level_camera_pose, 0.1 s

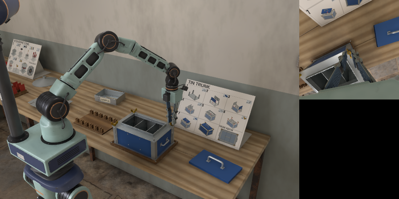R 98 811 1352, 1 100 -1, 69 -1 -73, 20. Base. Camera 972, -1 45 89, 100 3 0
R524703588501600499569499427020 B500500500

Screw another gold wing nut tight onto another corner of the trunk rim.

R525701588501600499574499432020
